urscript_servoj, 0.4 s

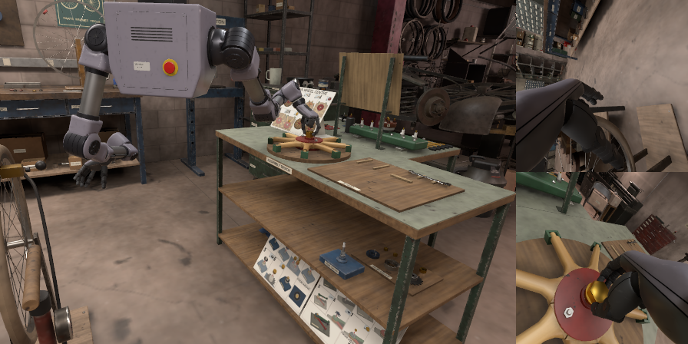R joints 44 11 56 -30 -106 95, 567 -480 897, -1 0 -100, -34 -94 1, 34, tips 14 24 124, 23 74 125, 5 71 125, -12 43 56, -28 40 51. L joints -20 12 95 -24 -95 69, 188 446 667, -52 1 -85, -22 -97 12, 96, tips 15 12 123, 26 -105 124, 5 -106 125, -16 -106 122, -40 -102 103. Torso joints 433. Base. Camera -1030 -449 1232, 93 13 -33, 15 -99 4
servoj([0.7612, 0.1936, 0.9701, -0.5167, -1.8536, 1.6571]) # right
rq_move(165) # right
set_thumb([0.014, 0.024, 0.124]) # right
set_index([0.023, 0.074, 0.125]) # right
set_middle([0.005, 0.071, 0.125]) # right
set_ring([-0.012, 0.043, 0.056]) # right
set_little([-0.028, 0.040, 0.051]) # right
servoj([-0.3464, 0.2100, 1.6532, -0.4239, -1.6589, 1.2093]) # left
rq_move(0) # left
set_thumb([0.015, 0.012, 0.123]) # left
set_index([0.026, -0.105, 0.124]) # left
set_middle([0.005, -0.106, 0.125]) # left
set_ring([-0.016, -0.106, 0.122]) # left
set_little([-0.040, -0.102, 0.103]) # left
set_torso([0.433])
set_base([0.000, 0.000, 0.0000])

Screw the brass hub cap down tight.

servoj([0.7637, 0.1947, 0.9649, -0.5163, -1.8497, 1.6582]) # right
rq_move(143) # right
set_thumb([0.014, 0.020, 0.124]) # right
set_index([0.023, 0.078, 0.125]) # right
set_middle([0.005, 0.076, 0.125]) # right
set_little([-0.027, 0.040, 0.051]) # right
